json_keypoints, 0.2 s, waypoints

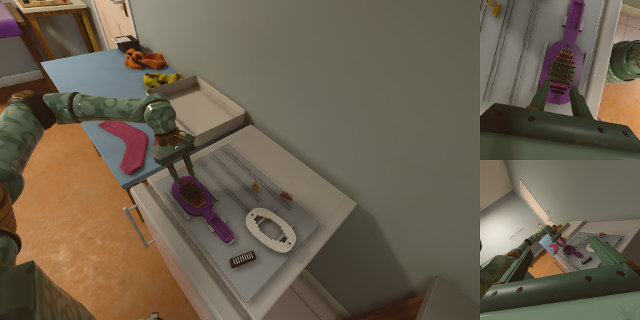R 384 -196 335, 31 95 -5, 87 -30 -39, 110. L 424 366 66, 8 -41 -91, -98 -19 0, 39. Camera 300 -51 613, 42 53 -74, 84 -54 10
{"right": {"points": [346.9, -309.7, 341.4, 327.3, -175.9, 360.2, 440.5, -215.4, 310.0]}, "left": {"points": [413.7, 415.2, 174.6, 394.4, 360.3, 65.5, 452.6, 371.5, 65.7]}}

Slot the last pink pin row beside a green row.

{"right": {"points": [346.9, -309.1, 341.7, 327.3, -175.4, 360.4, 440.5, -214.9, 310.2]}, "left": {"points": [413.4, 413.0, 161.5, 396.5, 359.0, 52.6, 447.2, 367.6, 52.6]}}
